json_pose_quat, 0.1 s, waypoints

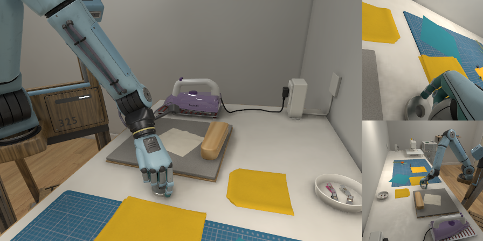R 605 289 15, 1 0 -100, 100 0 1, 32, tips 15 13 124, 15 76 125, 6 44 63, -10 41 57, -21 40 52. Camera 1050 135 412, -82 40 -42, 46 89 -5
{"arm": {"position": [0.605, 0.289, 0.015], "rotation": [0.005, 0.708, 0.707, 0.004], "gripper": 0.032, "thumb": [0.015, 0.013, 0.124], "index": [0.015, 0.076, 0.125], "middle": [0.006, 0.044, 0.063], "ring": [-0.010, 0.041, 0.057], "little": [-0.021, 0.040, 0.052]}}

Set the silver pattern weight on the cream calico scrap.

{"arm": {"position": [0.602, 0.291, 0.048], "rotation": [0.007, 0.708, 0.707, 0.005], "gripper": 0.017, "thumb": [0.016, 0.037, 0.120], "index": [0.018, 0.054, 0.120], "ring": [-0.010, 0.043, 0.056]}}
